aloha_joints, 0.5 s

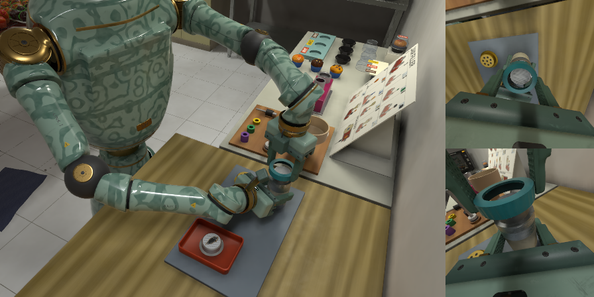R joints 66 15 -69 59 -68 41 -85, 624 62 60, 24 91 -33, 97 -26 0, 57. L joints 94 4 -76 48 117 -118 164, 621 55 139, 0 -1 -100, 99 -16 0, 65. Torso joints 287. Base. Camera 846 -494 692, -45 60 -66, 77 64 5
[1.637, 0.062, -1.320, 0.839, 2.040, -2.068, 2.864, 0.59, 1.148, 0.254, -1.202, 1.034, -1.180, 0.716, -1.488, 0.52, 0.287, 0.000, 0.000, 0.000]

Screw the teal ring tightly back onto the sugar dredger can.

[1.629, 0.063, -1.330, 0.838, 2.030, -2.047, 2.922, 0.52, 1.148, 0.254, -1.202, 1.034, -1.180, 0.717, -1.487, 0.42, 0.287, 0.000, 0.000, 0.000]
